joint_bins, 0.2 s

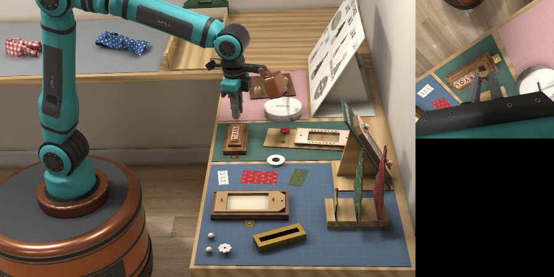R joints 11 7 100 0 73 3, 703 -124 881, 0 1 -100, 24 97 1, 19. Camera 982 -1813 1862, -18 83 -53, 98 17 -8

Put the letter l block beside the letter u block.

128 128 128 128 129 59 0
